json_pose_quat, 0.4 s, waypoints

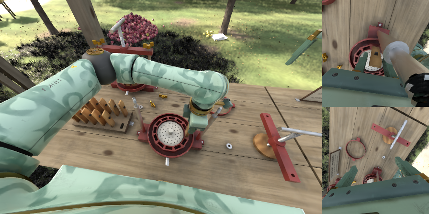R 471 -384 1172, 0 0 -100, -83 -56 0, 110. L 354 -78 967, 0 0 -100, -100 0 0, 42. Base. Head 9 54. Camera 138 11 1368, 58 9 -81, 15 -99 0
{"right": {"position": [0.471, -0.384, 1.172], "rotation": [0.001, -0.884, 0.467, 0.002], "gripper": 0.110}, "left": {"position": [0.354, -0.078, 0.967], "rotation": [0.000, -0.708, 0.706, -0.002], "gripper": 0.042}, "base": [0.000, 0.000, 0.000], "head": [0.152, 0.941]}

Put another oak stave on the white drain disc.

{"left": {"position": [0.357, -0.070, 1.023]}, "head": [0.149, 0.942]}
